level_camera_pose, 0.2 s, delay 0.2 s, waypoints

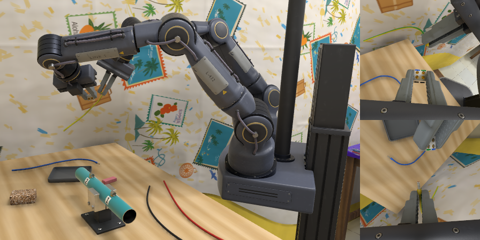R -249 182 1146, -48 88 8, -88 -48 -3, 6. L -272 183 1060, 21 60 77, 97 -22 -8, 19. Camera 432, 1 23 97, 100 -3 0
R438545536452588508412452497006 L432546515521560577597478492019

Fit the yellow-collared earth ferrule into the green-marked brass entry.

R436545531449585510414448500000 L432546515521560577597478492000
